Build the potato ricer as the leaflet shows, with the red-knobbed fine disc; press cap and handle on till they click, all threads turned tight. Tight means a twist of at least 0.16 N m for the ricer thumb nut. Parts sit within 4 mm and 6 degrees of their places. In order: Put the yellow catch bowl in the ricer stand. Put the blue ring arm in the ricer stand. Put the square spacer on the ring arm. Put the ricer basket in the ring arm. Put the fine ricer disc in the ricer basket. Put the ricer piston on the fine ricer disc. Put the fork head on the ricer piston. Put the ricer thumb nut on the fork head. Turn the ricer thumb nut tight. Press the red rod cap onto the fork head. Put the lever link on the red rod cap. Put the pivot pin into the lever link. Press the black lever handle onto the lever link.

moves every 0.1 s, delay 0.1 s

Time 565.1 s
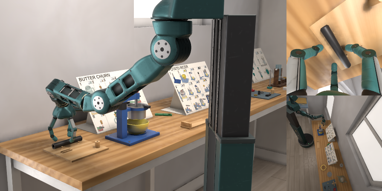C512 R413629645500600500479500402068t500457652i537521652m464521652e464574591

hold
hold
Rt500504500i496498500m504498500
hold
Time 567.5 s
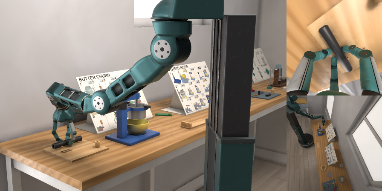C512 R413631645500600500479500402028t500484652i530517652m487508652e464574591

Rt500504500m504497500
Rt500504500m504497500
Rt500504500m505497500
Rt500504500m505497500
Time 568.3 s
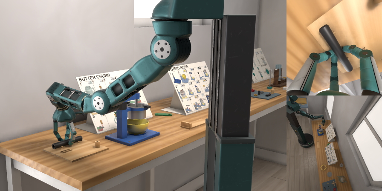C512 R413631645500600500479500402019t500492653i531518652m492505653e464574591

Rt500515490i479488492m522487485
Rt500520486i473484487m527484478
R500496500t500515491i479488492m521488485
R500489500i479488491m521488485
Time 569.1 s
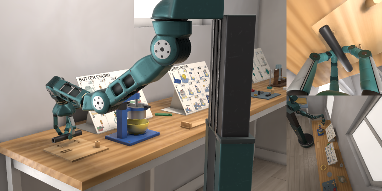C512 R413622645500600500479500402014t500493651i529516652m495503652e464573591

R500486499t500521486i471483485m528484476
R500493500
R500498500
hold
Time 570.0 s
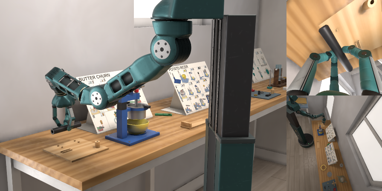C512 R411612650499600501479501402013t500494651i528516652m495503652e460565596

R506462541502500502500
R513466542502500502500
R520469542502500502500
R525472542502500502500
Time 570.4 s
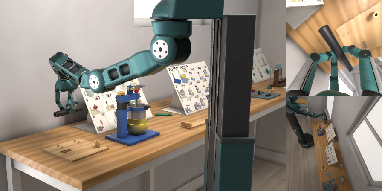C512 R414597667497600503479502402013t500494651i528516652m495503652e461552607

R530476541502500502500
R534478540502500502500
R538481538
R540482537502500501500
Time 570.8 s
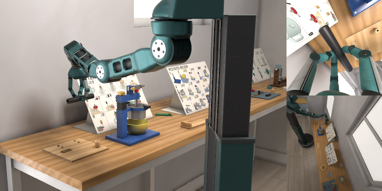C512 R427587685494600505479504402013t500494651i528516652m495503652e469547617

R542485534502500501500
R543487533502500502500
R546488531
R547490530502500501500
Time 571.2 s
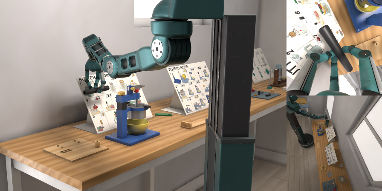C512 R445581700492599507479506402013t500494651i528516652m495503652e479545625

R548491528502500501500
R550492526502500502500
R551493523
R552494520501500501500
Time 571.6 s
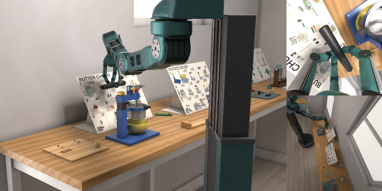C512 R465578711490599510479508403013t500494651i528516652m495503652e492544631

R553495517502500501500
R555496514502500502500
R556497508502500502500
R556497502502500502500
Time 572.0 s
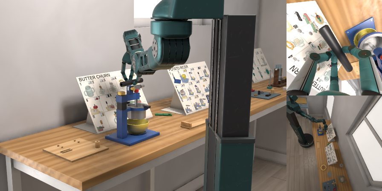C512 R488576718488599512479509403013t500494651i528516652m495503652e505546634

R553499492
R549499485502500501500
R536500481502500502500
R523500481
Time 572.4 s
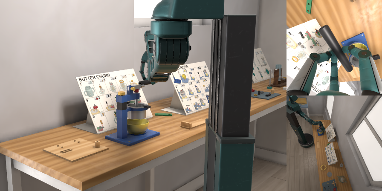C512 R509575715486598515479512403013t500494651i528516652m495503652e517556632

R510500488
hold
hold
hold
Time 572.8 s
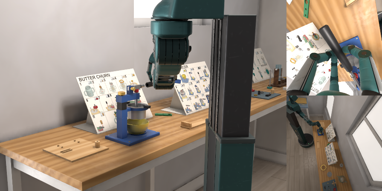C512 R513576711485598515479512403013t500494651i528516652m495503652e519559631

R500499499
hold
R498500498
R493500496499499501500
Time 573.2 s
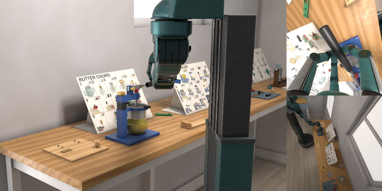C512 R513575711485598515479512403013t500494651i528516652m495503652e519559631

R491500494498498501500
R492500493
R493501492
R493500492
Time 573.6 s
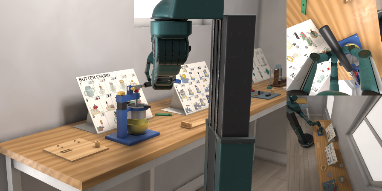C512 R510576708484598513480510402013t500494651i528516652m495503652e517560630

R493500491
R492499491
R492500491
R494500493
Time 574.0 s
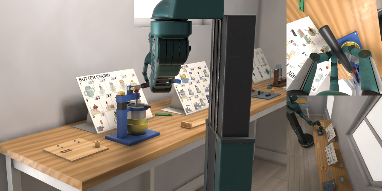C512 R507576705484598513480510402013t500494651i528516652m495503652e516563628

R495499494
R495499494
R496499495
R496500496
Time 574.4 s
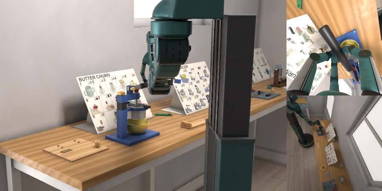C512 R505576702484598514480510403013t500494651i528516652m495503652e515564628

hold
hold
hold
R500499500
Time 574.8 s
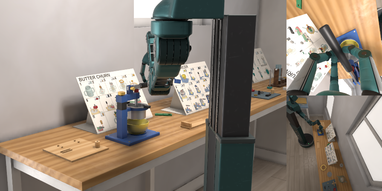C512 R505576702484598513480510403013t500494651i528516652m495503652e514565627

R502499502
R504499504
R505500505
hold
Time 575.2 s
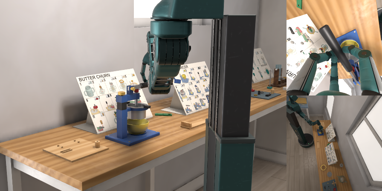C512 R506576703484598513480509402013t500494651i528516652m495503652e515563628

hold
hold
R501499500
R500499499
R500499499
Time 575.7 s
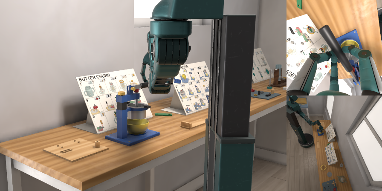C512 R506576703484598513480510402013t500494651i528516652m495503652e515564628

hold
hold
hold
R500500500t500516489i474485488m524486481
Rt500497497i486492495m504498494
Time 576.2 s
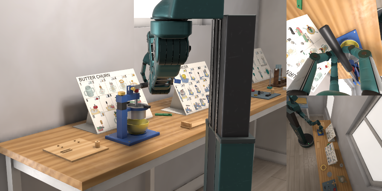C512 R506576703484598513480510402013t500494651i528516652m495503652e515564628

Rt500475501i501500500m481511500
Rt500469502i506503501m475514501
Rt500472503i507504501m472516502
Rm480511501
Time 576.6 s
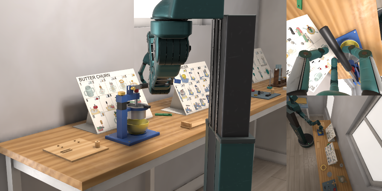C512 R506576703484598513480510402052t500465653i532519652m474515652e515564628

Rt500496500i502501500m491505500
Rm498501500
hold
hold
R502489498
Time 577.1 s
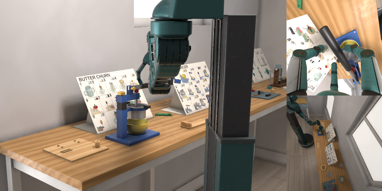C512 R506576703484598513480510402063t500461653i534520653m466520652e515564628

R504478497t500497500i502501500m498501500
R511471498t500492500i507504500m493504500
R518472499t500487500i512507500m488507500
R526477502t500489500
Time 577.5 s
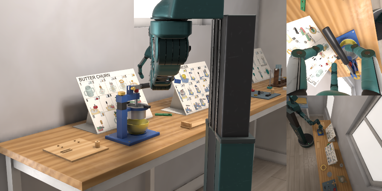C512 R510565702484598513480510403076t500453653i540523653m460523652e517558631

R531484504
R528489504
R520493503
R510496502t500499500
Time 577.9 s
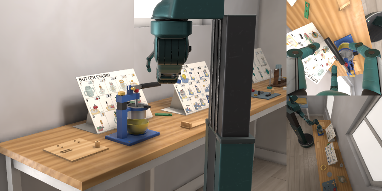C512 R521560704484598513480510402090t500447653i546527653m454527652e524553633

hold
hold
hold
hold
